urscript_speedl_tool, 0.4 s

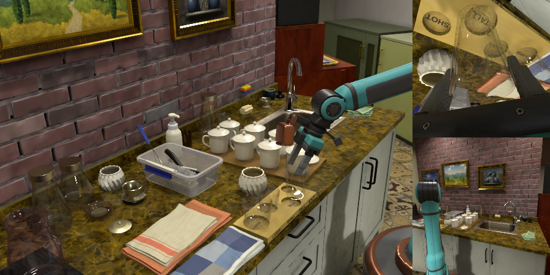R 261 612 1201, -43 90 -5, 12 0 -99, 70. Base. Camera 1549, -2 38 92, 100 5 0

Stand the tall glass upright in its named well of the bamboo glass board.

speedl(in_tool([-0.007, 0.011, 0.015, -0.01, 0.00, -0.02]), a=5)
rq_move(117)
set_base([0.000, 0.000, 0.000])
